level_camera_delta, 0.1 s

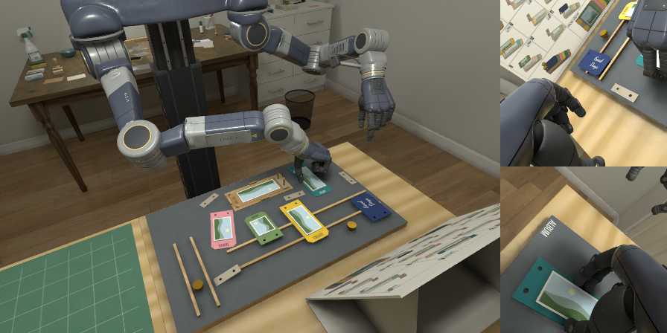R 135 537 639, 0 100 0, 90 0 44, 41, tips 15 17 125, 24 72 125, 6 75 125, -10 40 61, -21 39 55. L 298 447 714, 0 100 0, -2 0 100, 36, tips 15 -12 124, 15 -81 125, 6 -44 75, -10 -40 66, -21 -39 60. Base. Camera 571, -4 61 79, 100 6 0

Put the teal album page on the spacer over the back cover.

R499502500500500500485t501516497i499492498m500492497r500500497l500500498 L500500500500500500501t500500500i500500500m500500500r500500500l499500499 B500500500
